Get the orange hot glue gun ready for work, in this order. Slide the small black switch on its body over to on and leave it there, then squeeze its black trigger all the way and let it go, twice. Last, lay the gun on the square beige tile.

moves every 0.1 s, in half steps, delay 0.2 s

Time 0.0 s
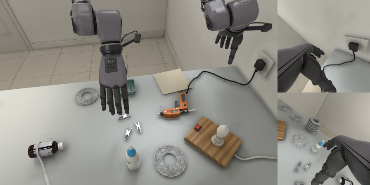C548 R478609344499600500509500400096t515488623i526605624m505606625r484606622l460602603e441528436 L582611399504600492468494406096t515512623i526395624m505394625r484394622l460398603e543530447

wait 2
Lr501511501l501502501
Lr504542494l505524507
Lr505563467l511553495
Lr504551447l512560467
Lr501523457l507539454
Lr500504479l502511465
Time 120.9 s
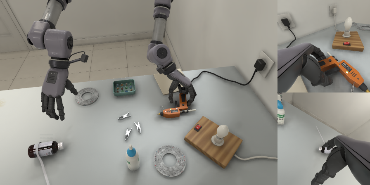C548 R425626353499600500475500403096t515488623i526605624m505606625r484606622l460602603e421545452 L534653374493590457401500516057t515489625i524417626m505418625r489460566l473463560e522562463

Lt500496500i500505500m500505500
Lt500496500i499505500m500499500
Lt500501500i500503500
Lt501488498i500506499m500506498r500500499l500500499
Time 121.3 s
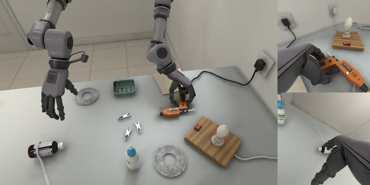C548 R425626353499600500475500403096t515488623i526605624m505606625r484606622l460602603e421545452 L534653374493590457401500516047t515485625i523422626m505423625r489460566l473463560e522562463

Lt502475494i499513497m500514496r500500497l500500497
Lt503465490i499517496m500517495
Li499517496r500500497
Lt503470491i499518496m500516496r500500497l500500498
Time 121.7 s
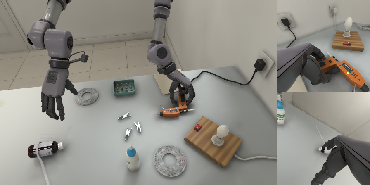C548 R425626353499600500475500403096t515488623i526605624m505606625r484606622l460602603e421545452 L534653375493590457401500516039t515480624i523426625m505427624r489460564l473462558e522562463

Lt502476493i499517496l500500498
Lt502482496i499513498m500511498r500500497l500500498
Lt502481495r500500497l500500498
Lm500509497l500499498
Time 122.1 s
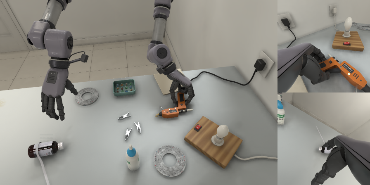C548 R425626353499600500475500403096t515488623i526605624m505606625r484606622l460602603e421545452 L534653374493590457401500516031t515476624i523430625m505431624r489460561l473462555e522562462

L500500500t502479494i499511497r500499497l500499498
Lt501489498i500505499m500505499r500500499l500500499
Lt500501500i500501500m500501500r500500501l500501501
Li500499500m500499500
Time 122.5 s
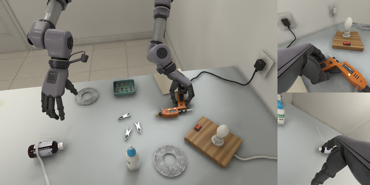C548 R425626353499600500475500403096t515488623i526605624m505606625r484606622l460602603e421545452 L534653374493590457401500516031t515477624i523430625m505431625r488459557l473462553e522562462

hold
Lt500496500i500500499m500500499r500500501
Lt500496499i500500499m500501499
Lt501499499i500497499m500497499l500500501
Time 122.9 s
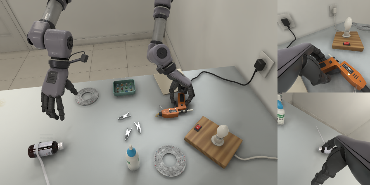C548 R425626353499600500475500403096t515488623i526605624m505606625r484606622l460602603e421545452 L534653374493590457401500516042t514484625i523427626m505427625r489460559l473463554e522562463

Lt501502499i501493500m500493500r500500503l500500503
Lt501503500i501492500m500491500r500500505l500500504
Lm500493500r500500505l500500504
Li500499500m500498500
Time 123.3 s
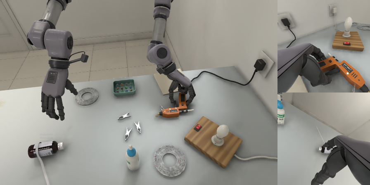C548 R425626353499600500475500403096t515488623i526605624m505606625r484606622l460602603e421545452 L534653375493590457401500516049t515486624i523421625m505422625r489460561l473463556e522562463

Lm500501500r500500502
Lt500499500i500502500
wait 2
Lt500497500i500503500m500503500
Lt500495500i500505500m500504500
Lm500504500
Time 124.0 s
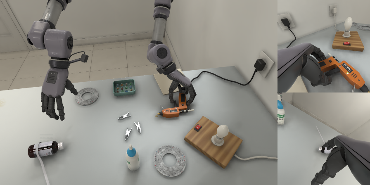C548 R425626353499600500475500403096t515488623i526605624m505606625r484606622l460602603e421545452 L534653374493590457401500516053t515487624i524419625m505419625r489460566l473463559e522562462

Lt500501500i500505500m500504500
Li500499500m500504500
Lt500499500i500499500m500499500
Lt501484498i500505499m500503499r500500499l500500499
Lt502472494i499513498m500511497r500500497l500500498
Lt503466491i499517497m500516495l500500497
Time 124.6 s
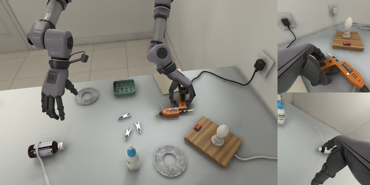C548 R425626353499600500475500403096t515488623i526605624m505606625r484606622l460602603e421545452 L534653374493590457401500516048t515487624i523422625m505424625r489460566l473463559e522562462

Lt503470491i499517496m500516495r500500497
Lt503471491i498519496m500517495r500500497l500500498
Lt502477493m500515496l500500498
Lt501483496i499513498m500511498r500500497l500500498
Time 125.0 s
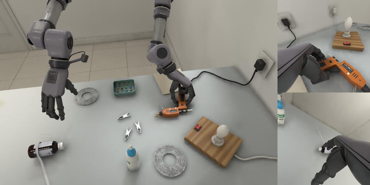C548 R425626353499600500475500403096t515488623i526605624m505606625r484606622l460602603e421545452 L534653375493590457401500516031t515474623i523427625m505428624r489460563l473463556e522562462

Lt502481495r500499497l500499498
Ll500499498
Lm500509497r500499498l500499498
Lt501490498i500505499m500505499l500500499
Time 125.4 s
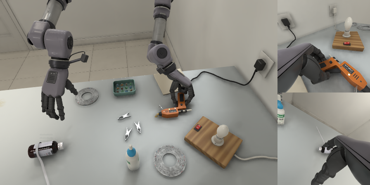C548 R425626353499600500475500403096t515488623i526605624m505606625r484606622l460602603e421545452 L534653374493590457401500516031t515476624i523429625m505430625r489460559l473462554e522562462

Lt500499500i500499500m500501500r500501501l500501501
Lt500501500m500499500
hold
Lt500497499i500501499m500500499
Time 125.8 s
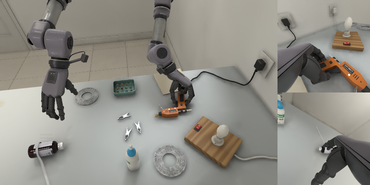C548 R425626353499600500475500403096t515488623i526605624m505606625r484606622l460602603e421545452 L534653374493590457401500516036t515479624i523428625m505429625r488459558l473462553e522562462

Lt500496499i500501499
Lt500499499i500497500m500497499r500500501l500500501
Lt501503500i501493501m500493500r500500504l500500503
Lt501504500i501491500m500492500r500500505l500500504
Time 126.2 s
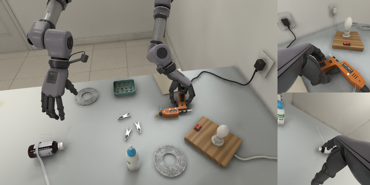C548 R425626353499600500475500403096t515488623i526605624m505606625r484606622l460602603e421545452 L534653374493590457401500516044t515484624i523425625m505425625r489460559l473463554e522562463

Li501494500m500493500r500500505l500500504
Lt500502500i500499500m500499500l500500503
Li500503500r500500502
Lt500499500
